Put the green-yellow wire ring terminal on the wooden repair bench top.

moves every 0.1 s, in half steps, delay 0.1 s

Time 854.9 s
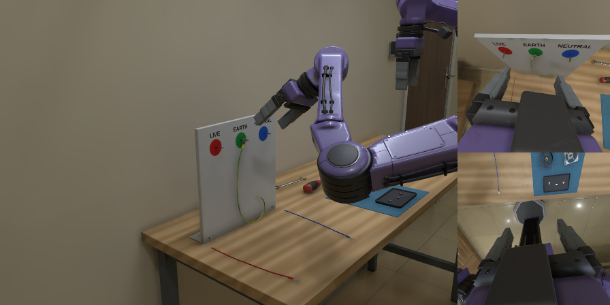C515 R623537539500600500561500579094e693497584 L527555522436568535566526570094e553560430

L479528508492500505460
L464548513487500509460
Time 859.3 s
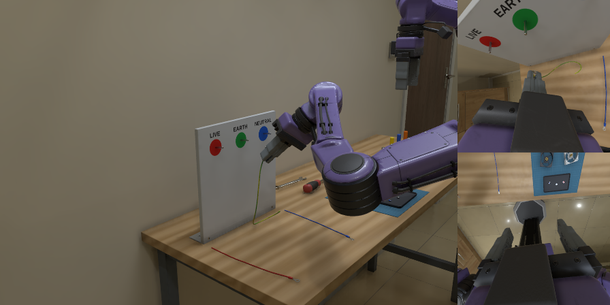C515 R623537539500600500561500579094e693497584 L524579514434572521574559533004e554562421

L529544469462526497500
L528544470463526498500
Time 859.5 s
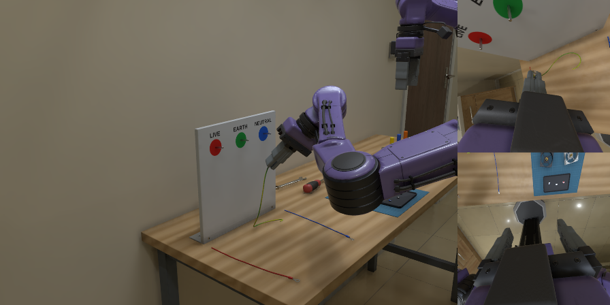C515 R623537539500600500561500579094e693497584 L526582511435574518576561523004e554561420

L527548472463526498500
L526548474463526498500
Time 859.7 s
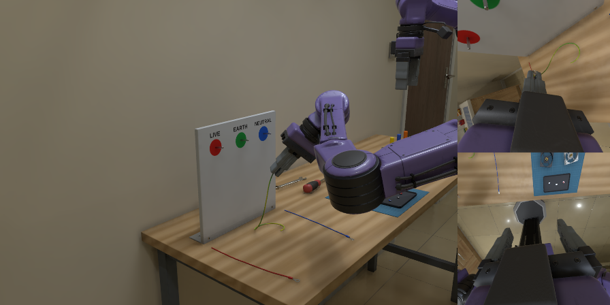C515 R623537539500600500561500579094e693497584 L529586509437576515577563509004e554560419

L526548474462526500500
L525548476462526500500
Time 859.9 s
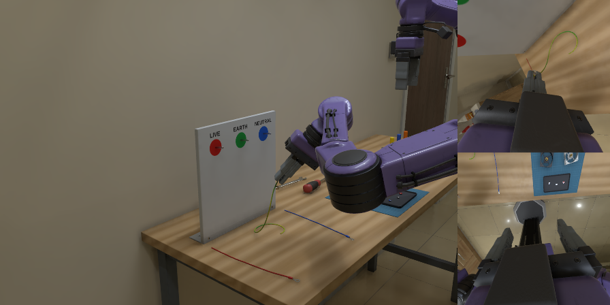C515 R623537539500600500561500579094e693497584 L532592505438578510578562491004e553559417

L524550477462526500500
L521550478463526498500
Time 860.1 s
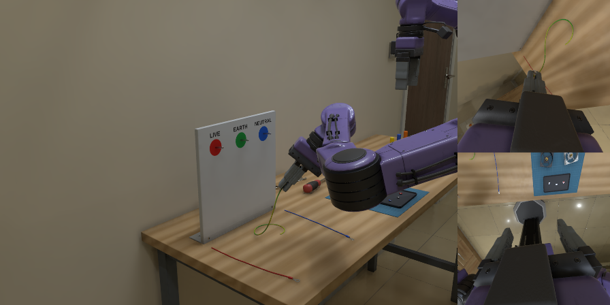C515 R623537539500600500561500579094e693497584 L534596504439579507576561480004e553559417

L522552481465526499500
L522554481463526498500
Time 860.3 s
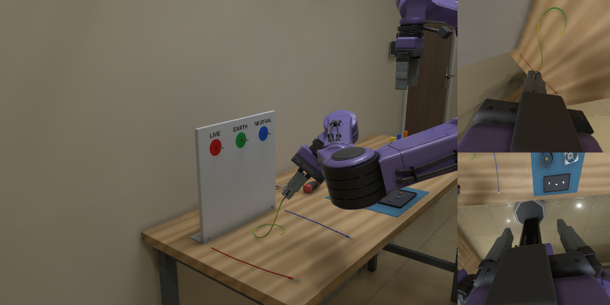C515 R623537539500600500561500579094e693497584 L536600502439579502574558466004e553558418

L521554482462526500500
L519552481462526500500
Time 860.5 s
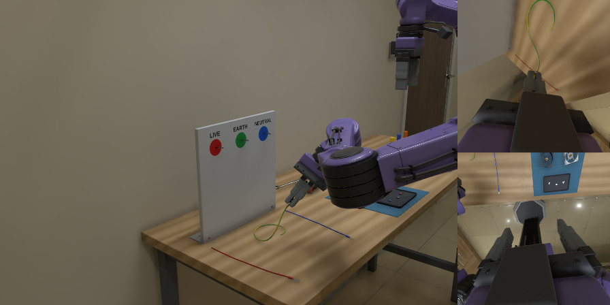C515 R623537539500600500561500579094e693497584 L538606500439579498571553454004e553558419

L518554483465524499500
L518554483465526499500
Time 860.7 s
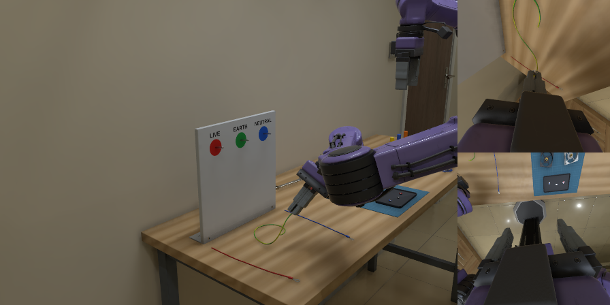C515 R623537539500600500561500579094e693497584 L539611498439579493566547441004e553558421

L517554485463526498500e502512523
L517554485462526500500
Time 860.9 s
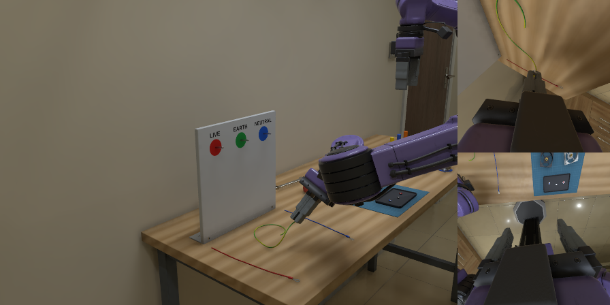C515 R623537539500600500561500579094e693497584 L541616496438578490561540431004e553559422

L516552486462526500500
L514548490465526499500
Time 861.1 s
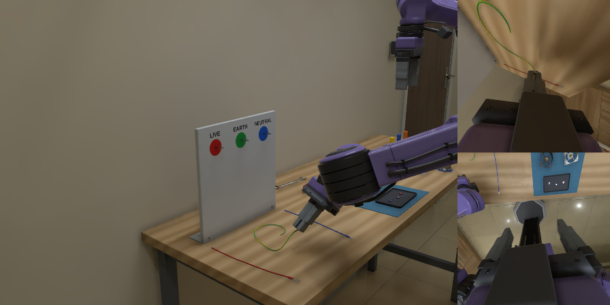C515 R623537539500600500561500579094e693497584 L543621495437576485555530422004e553560425

L511542493465526499500
L510536495465524499500
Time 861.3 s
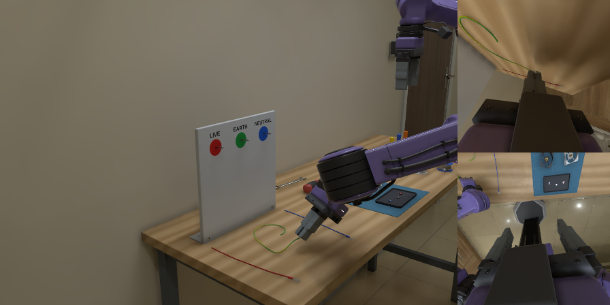C515 R623537539500600500561500579094e693497584 L544626494435574482547521414004e553560428

L507526497469522500500
L504516498477516499500
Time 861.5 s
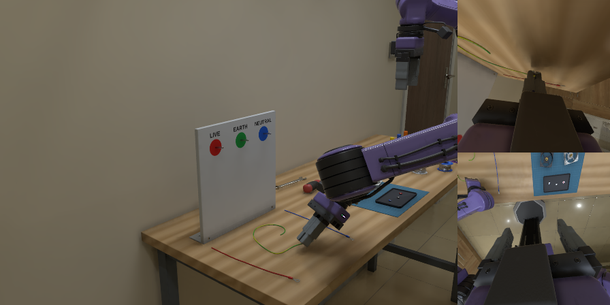C515 R623537539500600500561500579094e693497584 L545629493434572479540510409004e553561431

L501508498487510499500
hold
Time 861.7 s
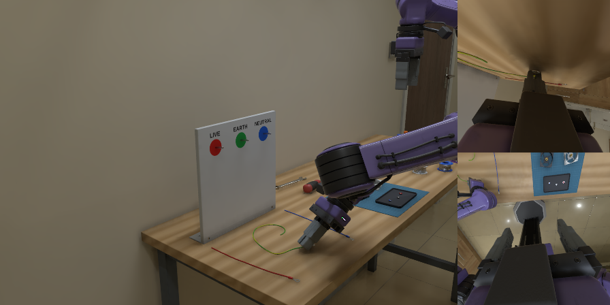C515 R623537539500600500561500579094e693497584 L545631493432570477534501406004e553560434

L500500500
L500500500500500500500
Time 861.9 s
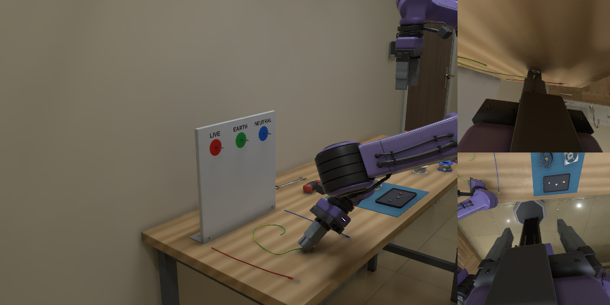C515 R623537539500600500561500579094e693497584 L545631493432570476533500406004e553560434

hold
L500500500500500500528
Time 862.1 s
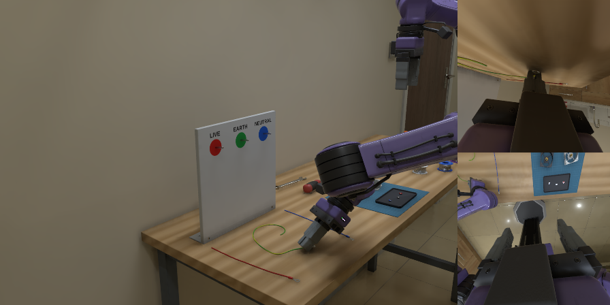C515 R623537539500600500561500579094e693497584 L545632493432570476533500406004e553560434

hold
hold
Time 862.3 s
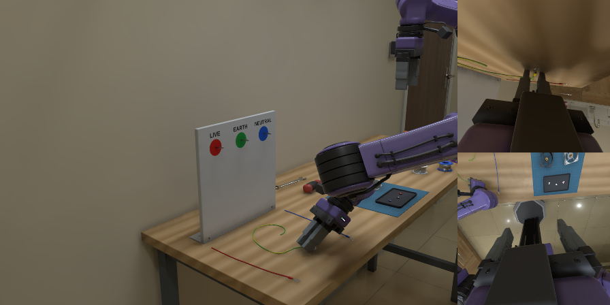C515 R623537539500600500561500579094e693497584 L545631493432570476533500406031e553560434

hold
L500496500
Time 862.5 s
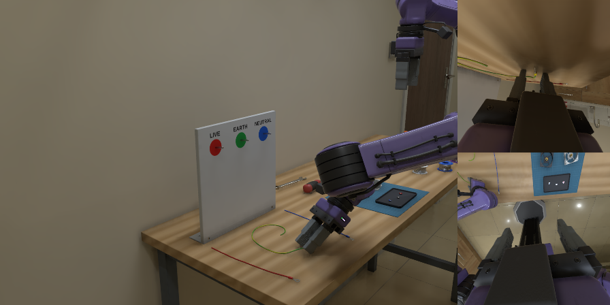C515 R623537539500600500561500579094e693497584 L545631493432570476533500406032e553560434

L500482500
L500462500
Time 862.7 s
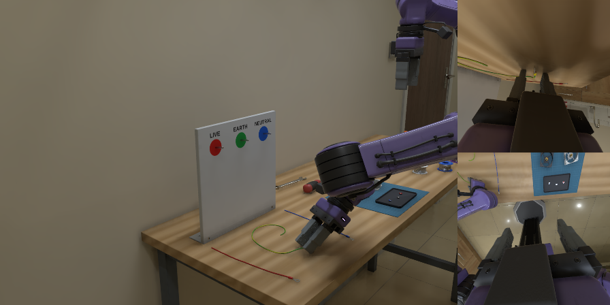C515 R623537539500600500561500579094e693497584 L545630493432570476533500406032e553560434

L500436500
L502416501
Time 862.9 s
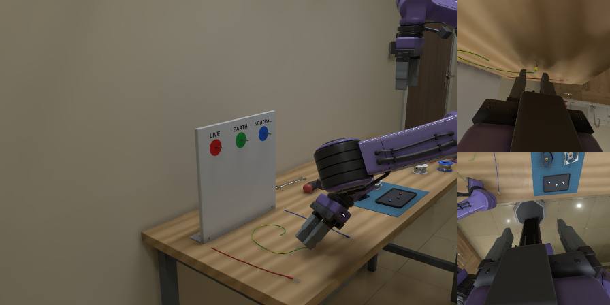C515 R623537539500600500561500579094e693497584 L545627493432570477533500406032e553558434

L502406501
L500412500
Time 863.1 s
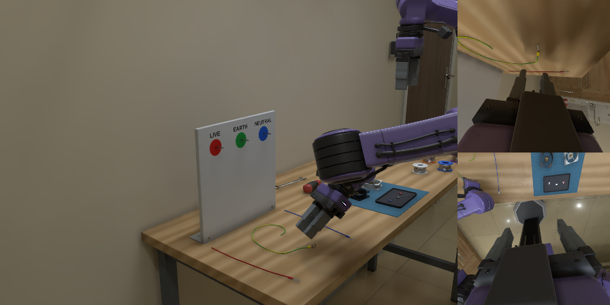C515 R623537539500600500561500579094e693497584 L545619493432570477533500405032e552554433

L500440500
hold
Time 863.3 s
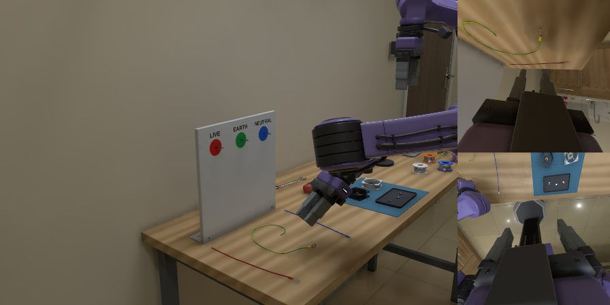C515 R623537539500600500561500579094e693497584 L545611493432570477533500405032e551548433

hold
L498500499
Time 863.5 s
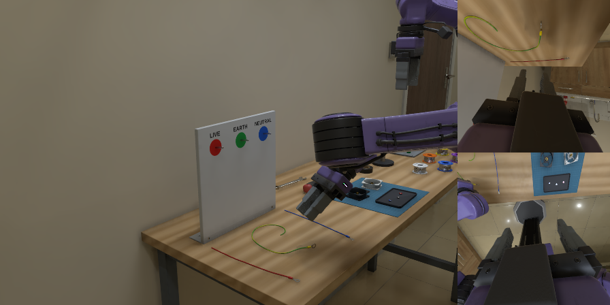C515 R623537539500600500561500579094e693497584 L546609493432570477533500406032e551546432

hold
hold
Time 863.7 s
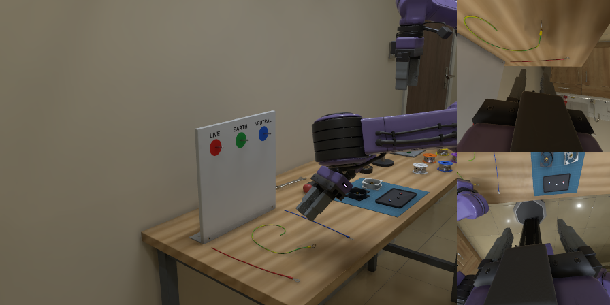C515 R623537539500600500561500579094e693497584 L545609493432570476533500406032e551546433

hold
hold
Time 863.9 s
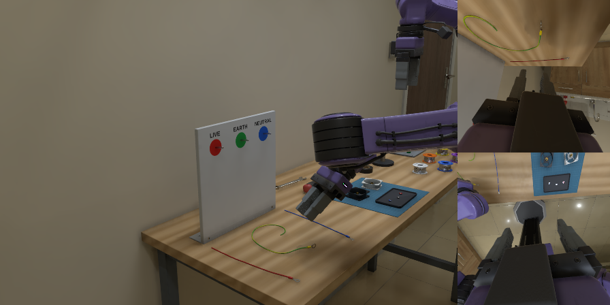C515 R623537539500600500561500579094e693497584 L545609493432570476533500406032e550546432

hold
hold
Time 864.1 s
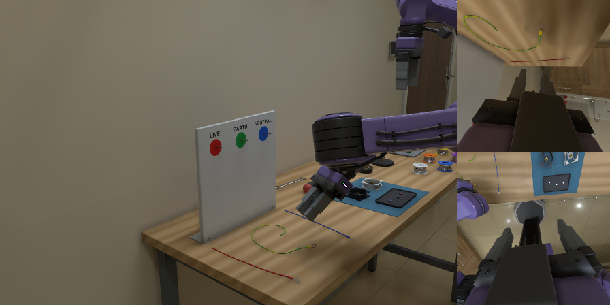C515 R623537539500600500561500579094e693497584 L545609493432570476533500406032e551546432

hold
hold
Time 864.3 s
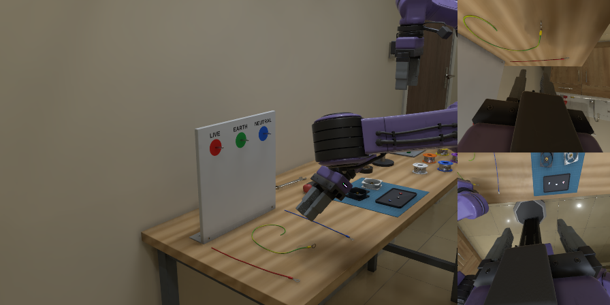C515 R623537539500600500561500579094e693497584 L545609493432570476533500406032e551546432

done
